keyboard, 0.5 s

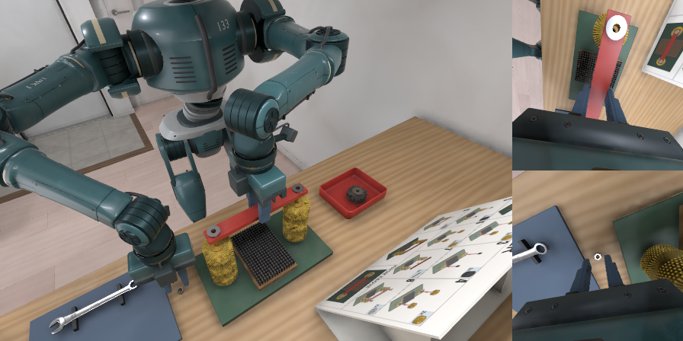R -199 531 254, 0 100 -1, 92 0 39, 25. L -17 390 326, 0 100 1, 53 1 -85, 28. Base. Camera 571, -4 66 75, 100 6 0

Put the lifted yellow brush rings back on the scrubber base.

L> a1 f11 w1 x27
